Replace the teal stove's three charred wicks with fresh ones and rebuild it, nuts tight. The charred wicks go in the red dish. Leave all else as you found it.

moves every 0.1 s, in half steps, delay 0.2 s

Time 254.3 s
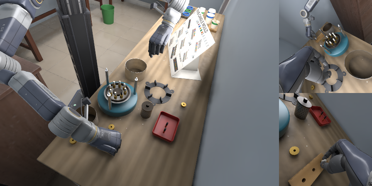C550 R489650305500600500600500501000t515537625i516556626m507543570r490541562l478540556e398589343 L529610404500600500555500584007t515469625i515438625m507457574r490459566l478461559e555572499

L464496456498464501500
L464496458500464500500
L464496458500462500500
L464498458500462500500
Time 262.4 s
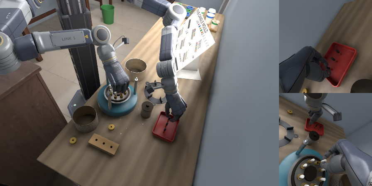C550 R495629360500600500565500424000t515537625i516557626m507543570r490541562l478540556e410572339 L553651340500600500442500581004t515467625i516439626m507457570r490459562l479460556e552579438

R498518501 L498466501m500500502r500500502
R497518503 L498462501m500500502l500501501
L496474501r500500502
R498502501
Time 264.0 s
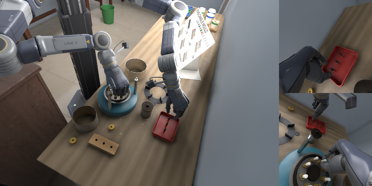C550 R495634360500600500565500424000t515537625i516557626m507543570r490541562l478540556e410574339 L553643341500600500442500581018t515476626i515428627m506457583r491460566l479461560e553575439

Li507484496m502458515
Lm502475502
hold
hold
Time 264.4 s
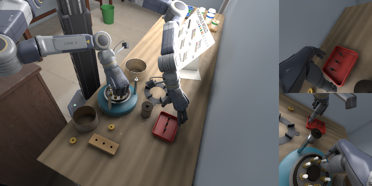C550 R495634360500600500565500424000t515537625i516557626m507543570r490541562l478540556e410574339 L553643341500600500442500581096t515510623i523395624m506401625r491460566l479461560e553575439

Rt501503499m500500499
Rt500501500i500498500
Rt500499500i500501500m500500501
Rt500498500i500502500m500500501
Rt500497500i500503500
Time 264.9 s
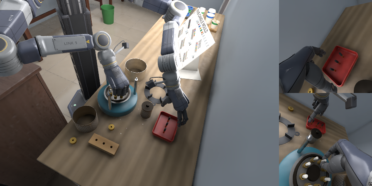C550 R495634360500600500565500424000t515537625i516557626m507543570r490541562l478540556e410574339 L553643340500600500442500581096t515512623i524394624m506394626r491460566l479461560e553575439

R498498501t500496500i499504500
R498488501t500495500i499505500m500500501r500500502l500500501
R499476503t500497500m500500502l500499502
R499466503i500502500r500500502l501499503
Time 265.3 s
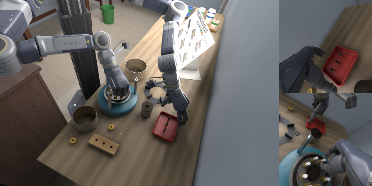C550 R495634360500600500565500424004t515533625i515560626m507543571r490541562l478540556e410574339 L553643340500600500442500581096t515512623i524394624m506394626r491460566l479461560e553575439

R499462503m500500502r500500502e500476496
R498474501
Rr500499501
hold
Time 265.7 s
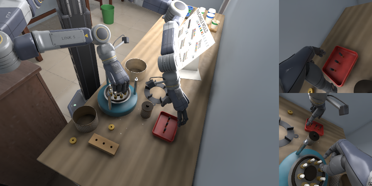C550 R495627360500600500565500424007t515531625i515563626m507543573r490541565l479539559e410571339 L553643340500600500442500581096t515512623i524394624m506394626r491460566l479461560e553575439

Rr500500501
hold
Rt500493501i499511500m499501505r500500501
Rt499471501i499534497m498511523r499502515l500499507
Rt498451494i500552489m496546540r497524541l499506529
Rt499446483i503547485m497576528r497566544l494538544
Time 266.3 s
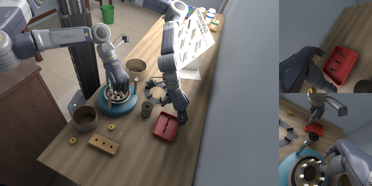C550 R495627360500600500565500424016t515526626i515570626m506544578r490540567l479539560e410570339 L553643340500600500442500581096t515512623i524394624m506394626r491460566l479461560e553575439

Rt499462481i504531484m498572506r498579522l491579521
Rt500482487i506516490m501542492r501559498l491573496
Rt502494493i504507495r501529490l496541481
Rr500512493l501511490
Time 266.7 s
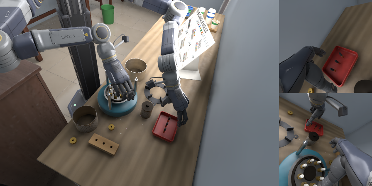C550 R495627360500600500565500424096t513467610i518625610m502623611r487612614l471599603e410570339 L553643340500600500442500581096t515512623i524394624m506394626r491460566l479461560e553575439

Rt501499499r500506496l500505494
R498494501500498500500t500504504i500495504m501495504r500495505l502495505 L498494501500502500500t500489502i500510502m500505500
R495474498500486500500t500512510i500488510m500488510r500488510l501495505 L496480501499514498500t500484502i500517502m500512500e505484502
R490456495499474498500i500489509r500487510l501495505 L494468502499528498500t500491501i500514501m500511500
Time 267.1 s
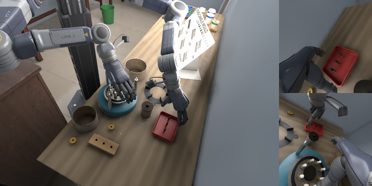C550 R495627360500600500566500425096t515464606i521630607m504630608r488630605l470621588e410570339 L553643340500600500442500581096t515511623i524395624m506394626r491460566l479461560e553575439

R481452490499466498500t500509507i500489508m500490508r500494504l500495504 L493464505500536500500t500496500i500503500m500511500
R474458484500464500500t500506504i500495504m500495504r500496503 L491464506500536500500t500497500i500501500m500505500
R470466479500464500500i500497502m500496502 L491466504500534500500t500499500i500499500m500499500
R465474477500464500500t500497498i500498500m500499500e429482504 L487472505500536500500t500496500i500503500m500499500r500500498l500500499
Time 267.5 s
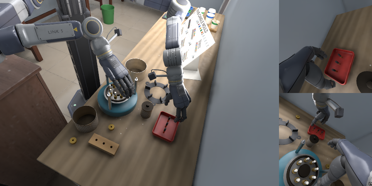C550 R492619358500600500580500439096t515477617i521616618m504617619r488617615l472613596e402566337 L552637341500600500460500592075t515499624i524409626m506409626r491460566l479461560e555572441

R463482476500462500500i500499500m500499500e428486509 L485476506500536500500t500499500i500501500m500502500r499500500l499500500e505494513
R465486475500462500500t500501500e432494512 L481476507500536500500t500497500i500499500r500500499l500500499e503496507
R465490475500464500500t500503501e439500513 L480478508500536500500t500500499i500500499r500500501l500500501e501500504
R463494478500464500500t500502501i500499501 L478484511500534500500t500497500i500501500r500500499l501500500
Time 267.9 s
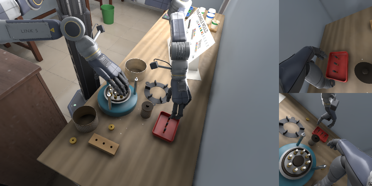C550 R485613353500600500593500464096t515476616i521614619m504614620r488615617l472611597e387562338 L549631342500600500486500599070t515496625i524411626m506409626r490460565l478461559e557570445

R463496478500462500500t500501501i500500501 L478486511500534500500t500501500i500501500r500500501
R465498477500462500500t500502501i500499500 L476490509500536500500
R463500476500462500500t500501500m500501500 L476494509500536500500
R463502476500462500500i500500499m500500501 L475494512500536500500
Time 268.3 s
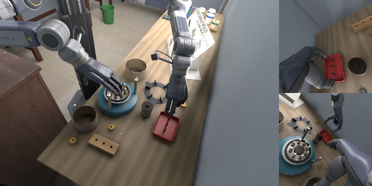C550 R477612348500600500600500491096t515479618i521614620m504614620r488615617l472611597e374563341 L544628343501600500513500599069t515495624i524411626m506411626r490460566l479461559e557571447

R463502476500462500500t500499500i500501500 L475496512500536500500
R463504476498462501500 L474498510500536500500e494508490
R462506474498462501500 L474500510500534500500
R460510475500464500500 L474500510500534500500
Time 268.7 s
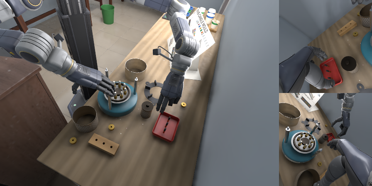C550 R469613342500600501598499520096t515480618i521614619m504615621r488615617l472611597e368569344 L539627345500600499539500592070t515495624i524411626m506411626r490460566l479461559e556574446

R460518475500464500500e501512502 L472500511500536500500
R463528478498464501500 L473502513500536500500
R474544484498468501500 L471504514500534500500
R486558492499476503500 L471508514500534500500
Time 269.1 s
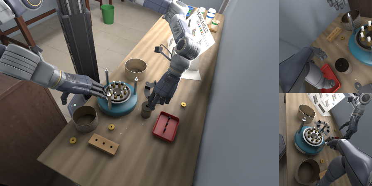C550 R461616336501600501589499546096t515480618i521614620m504614621r488615617l472611597e366573346 L533627347500600499562500578070t515495624i524411626m506411626r490460566l479461559e555576444

R494564496499488503500 L472512511500536500500e488504475
R498564501 L474518510500532500500
R499554503e505526507 L484526508500524500500
R499538503e504518505 L493528505500514500500
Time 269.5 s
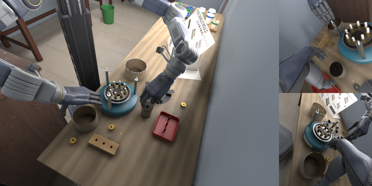C550 R458629334499600500581500558096t515480618i521614620m504614621r488615617l472611597e369579346 L527630349500600499581500559070t515495624i524411626m506411626r490460566l479461559e553578440

R499518503e503506501 L497518503
hold
R501498502 L500498504500500500500
hold
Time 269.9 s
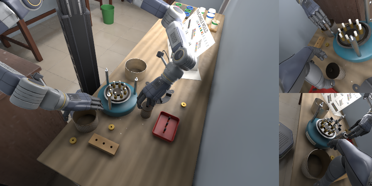C550 R458636334499600500581500558096t515480618i521614620m504614621r488615617l472611597e369583348 L525634350500600499586500551070t515495624i524411626m506411626r490460566l479461559e551580438

L501498502
hold
hold
R501498504
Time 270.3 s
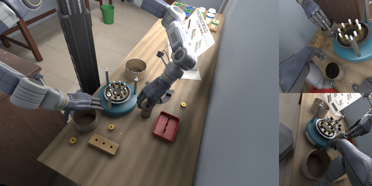C550 R458636334499600500581500558096t515480618i521614620m504614621r488615617l472611597e369583347 L526634350500600499586500551070t515495624i524411626m506411626r490460566l479461559e551580438

hold
hold
R499500503 L499502503
R497510503 L499510503
R498520505 L501522502
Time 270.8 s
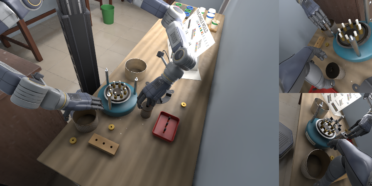C550 R458636334499600500581500558096t515480618i521614620m504614621r488615617l472611597e369583347 L526634350500600499586500551070t515495624i524411626m506411626r490460566l479461559e551580438

R498524505 L500528500
R498526505 L498528501
R499522503 L499526503
R498518501499500498500 L499526503
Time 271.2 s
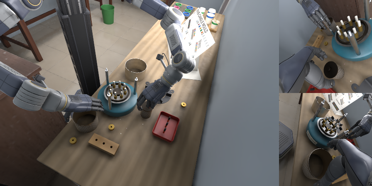C550 R458640334499600500581501558096t515480618i521614620m504614621r488615617l472611597e369585348 L526639350500600499586500551070t515495624i524411626m506411626r490460566l479461559e550583437

R499510503 L501522502500500500500
R499502503500500500500 L501518502
L499510503
hold
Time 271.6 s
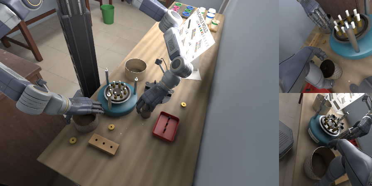C550 R458644335500600500581500558096t515480618i521614620m504614621r488615617l472611597e369588349 L526644350500600500586500551070t515495624i524411626m506411626r490460566l479461559e549586437

hold
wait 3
L501498504
hold
hold
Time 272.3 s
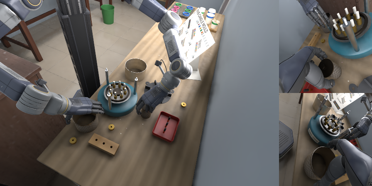C550 R458644335500600500581500558096t515480618i521614620m504614621r488615617l472611597e369588349 L526646350500600500586500551070t515495624i524411626m506411626r490460566l479461559e549586437

hold
Lt500491500i500508500m500508500
Lt500488500i500511500m500512500
Lt500488500i500511500m500512500
Lt500498500i500501500m500501500
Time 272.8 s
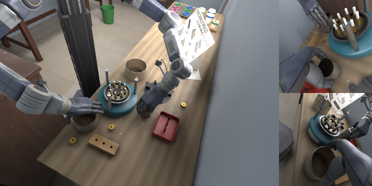C550 R458644335500600500581500558096t515480618i521614620m504614621r488615617l472611597e369588349 L526646350500600500586500551060t515491624i524416626m506415626r490460566l479461559e549586437

Lt500495500i500501500m500502499r500500498l500500499
Lt501489498i499503499m500504498r500500497l500500497
Lt501488498i499505499m500505498
Lt501487498i500508499m500508498r500500497l501500497
Lm500508499r500500497
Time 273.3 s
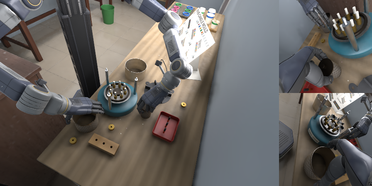C550 R458644335500600500581500558096t515480618i521614620m504614621r488615617l472611597e369588349 L526646350500600500586500551048t515484624i523421625m506421625r490460564l479461557e549586437

Lr500500497l500500498
Lr500500497l500500498
Rt500505503i500495503m500494503r500494503l500495504
Lr500499497l500499498
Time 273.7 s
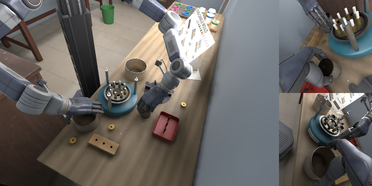C550 R458644335500600500581500558096t515480618i521614620m504614621r488615617l472611597e369588349 L526646350500600500586500551047t515484624i524422625m506421625r491460560l479461554e549587437

Rt500506503i500495503m500494503r500494503l500495503
Rt500505503i500495503m500495502r500495502l501494504
Rt500504502i500495502m500495501r500495501l500496502 Lr499499499l500499499
Rt500505502i500494502m500495500r500496501l500498501
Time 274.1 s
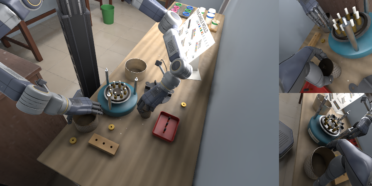C550 R458644335500600500581500558096t515485622i521609623m504608625r488609621l472605601e369588349 L526646350500600500586500551047t515484624i524422625m506421625r491459557l479460552e549587437

Rt500505501i500499500m500495500r500494500l500499500
Rt501500500m500495500r500495500l500501500 Lr500499499l500499499
Ri500502499m500495500r500495500
Rm500495500r500495500
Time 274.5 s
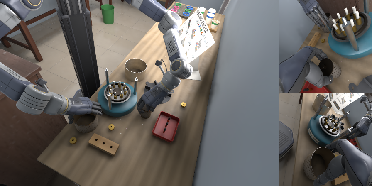C550 R458644335500600500581500558096t515488623i521603625m504601625r488601622l472602603e369588349 L526646350500600500586500551047t515484624i524422625m506421625r490458557l478459551e549587437

Rt500502501i500501500m500500501r500497500l500496502
Rt500515503i500496501m500498500l500494503
Rt500528505i500489502m500494500
Rt500535504i500484503m500490500
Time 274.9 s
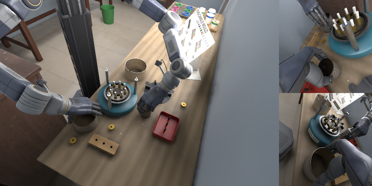C550 R458644335500600500581500558096t515486622i521602625m504599626r488596621l472601604e369588349 L526646350500600500586500551047t515484624i524422625m506422625r490458556l478458551e549587437

Rt500532504m500488500
Rt500533503i499481503m500484500r500494501l501497502
Ri499480503
Rt500532503
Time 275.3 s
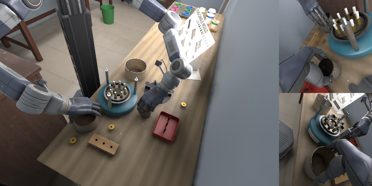C550 R458644335500600500581500558094t516492624i521601625m504600625r488597621l472597606e369588349 L526646350500600500586500551047t515484624i524422625m506422625r490458556l478458551e549587437

hold
L499490503
L499476503e506484498
L499458503500498500500e510474498
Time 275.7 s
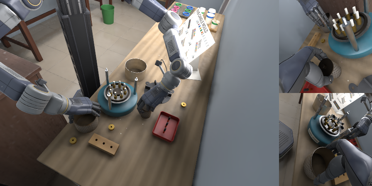C550 R458644335500600500581500558094t516491624i521600626m503599625r488595622l473593608e369588349 L526646350500600500586500551047t515484624i524422625m506421625r490458556l478458551e549587437

L497440503500496500500e512472504
Rt498534503i500483502m501486499 L491422506500494500500e516466507
L483410511500490500500e518462514
L472406517500488500500e519458516
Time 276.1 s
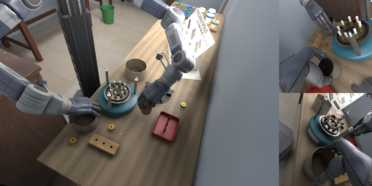C550 R458644335500600500581500558093t516490624i521599626m503599625r488595622l473593608e369588349 L525635350500600500585500553047t515484624i524422625m506422625r490458556l478458551e551582438

L459410522500488500500e517456517
L446422528500488500500e514464518
L434438534501488502500e512470519
L424456541501488502500e510470515
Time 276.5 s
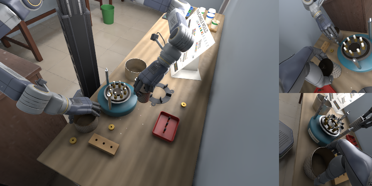C550 R458644335500600500581500558093t515491624i521599626m504599625r488595622l473593608e369588349 L518616354501600500580500560047t515484624i524422625m506422625r490458556l478458551e555573442

L418472543500488500500
L420486542500488500500
L428498537501490502500
Rt500533503i499484502m501486500 L443512531501492502500
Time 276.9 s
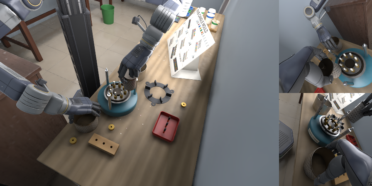C550 R458644335500600500581500558093t515491624i521599626m504599625r488595622l473593608e369588349 L502608362500600499574500567047t515484624i524422625m506422625r490458556l478458551e558566446

L459526522e499504498
L475532514500496500500e499504498
L490534506
L497524503
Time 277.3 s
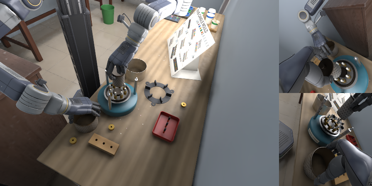C550 R458644335500600500581500558093t515491624i521599626m504599625r488595622l473593608e369588349 L490611368500600500570500571047t515484624i524422625m506422625r490458556l478458551e558565446

L501510502
hold
hold
hold
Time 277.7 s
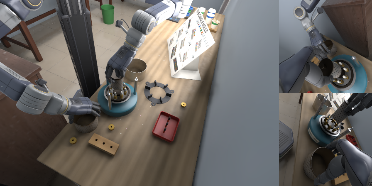C550 R458644335500600500581500558093t515491624i521599626m504599625r488595622l473593608e369588349 L490616368500600500570500572047t515484624i524422625m506422625r490458556l478458551e558567446

L498516501
L500536500501500497500
L500544500
L501542502
L501534502e498512501
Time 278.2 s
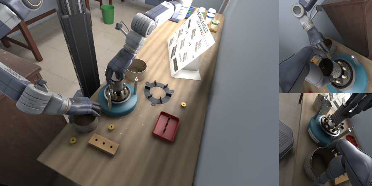C550 R458644335500600500581500558093t515491624i521599626m504599625r488595622l473593608e369588349 L490620368501600500570499572047t515484624i524422625m506422625r490458556l478458551e557569446

L499526503
L499512503
Rt501532503i498484502r501496500 L499502503
hold
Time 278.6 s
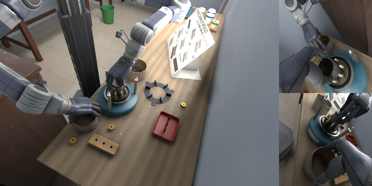C550 R458644335500600500581500558093t515491624i521599626m504599625r488595622l473593608e369588349 L490628368501600501570499572047t515484624i524422625m506422625r490458556l478458551e557573446

hold
Lt500493500i499503500m500503500
Lt499500500i500501500m500501500
Lt500501500i500498500m500498500
